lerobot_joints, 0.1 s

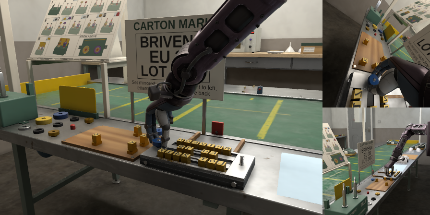R joints 95 45 -137 115 -139 14 -139, 416 -98 31, 0 1 -100, 47 88 1, 24, tips 13 18 105, 20 55 106, 5 55 105, -8 34 55, -18 33 50. Torso joints 645. Base. Camera -54 -371 242, 84 48 -24, 49 -87 -1
{"j1.pos": 95.2, "j2.pos": 45.1, "j3.pos": -137.5, "j4.pos": 114.5, "j5.pos": -139.2, "j6.pos": 14.3, "j7.pos": -139.4, "grip.pos": 30, "thumb_x.pos": 12.5, "thumb_y.pos": 18.5, "thumb_z.pos": 104.8, "index_x.pos": 19.9, "index_y.pos": 55.4, "index_z.pos": 105.7, "middle_x.pos": 5.0, "middle_y.pos": 55.5, "middle_z.pos": 105.4, "ring_x.pos": -8.3, "ring_y.pos": 33.9, "ring_z.pos": 55.3, "little_x.pos": -18.2, "little_y.pos": 33.1, "little_z.pos": 49.9, "t1.pos": 644.8, "forward.pos": 0.0, "left.pos": 0.0, "turn_left.pos": 0.0}

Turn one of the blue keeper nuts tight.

{"j1.pos": 95.2, "j2.pos": 45.1, "j3.pos": -137.5, "j4.pos": 114.5, "j5.pos": -139.3, "j6.pos": 14.3, "j7.pos": -139.4, "grip.pos": 10, "thumb_x.pos": 13.6, "thumb_y.pos": 31.9, "thumb_z.pos": 101.3, "index_x.pos": 19.0, "index_y.pos": 49.8, "index_z.pos": 103.7, "middle_x.pos": 5.0, "middle_y.pos": 49.9, "middle_z.pos": 103.0, "ring_x.pos": -8.3, "ring_y.pos": 33.9, "ring_z.pos": 53.3, "little_x.pos": -17.2, "little_y.pos": 33.1, "little_z.pos": 47.8, "t1.pos": 644.7, "forward.pos": 0.0, "left.pos": 0.0, "turn_left.pos": 0.0}
